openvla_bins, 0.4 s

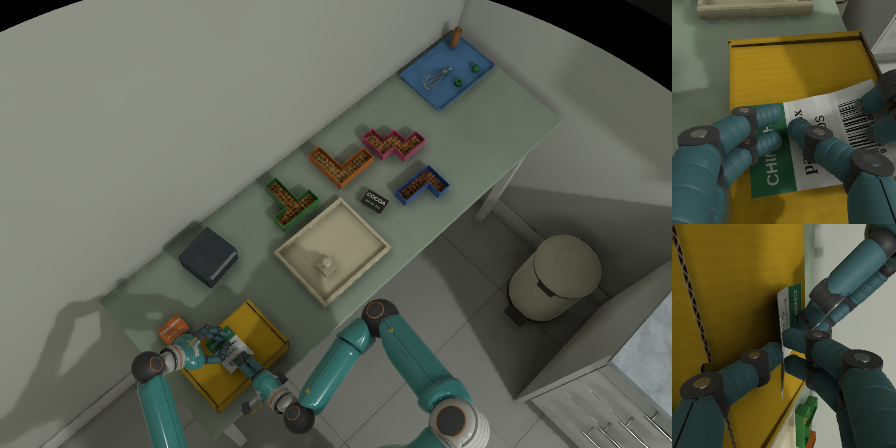R -236 347 1591, -65 -41 64, -26 -67 -70, 0, tips 0 -8 145, 12 6 147, -12 6 147. L -290 299 1615, 58 -11 81, 56 77 -30, 4, tips 0 11 145, 12 -10 147, -12 -9 146. Base. Camera 1714, 5 -40 -91

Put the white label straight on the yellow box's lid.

127 126 127 94 157 113 7 128 124 128 128 132 128 128 132 128 128 128 128 128 128 128 15 128 128 128 128 128 128 128 127 129 128 128 128
